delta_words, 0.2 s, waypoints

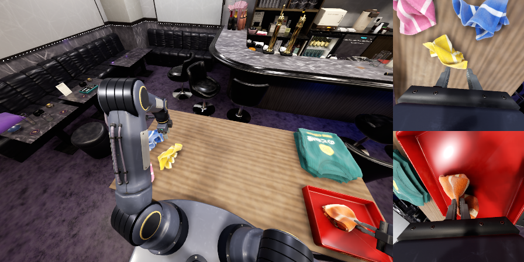R 742 737 60, -11 82 56, -34 50 -80, 8. L -182 627 505, 0 100 0, 6 0 100, 40. Base. Camera 820, 0 76 65, 100 0 0

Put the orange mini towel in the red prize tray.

R right 5 down 11 near 9 tipaway 2 cw 1 tipleft 1 close 2 L right 0 tipaway 0 B500500500
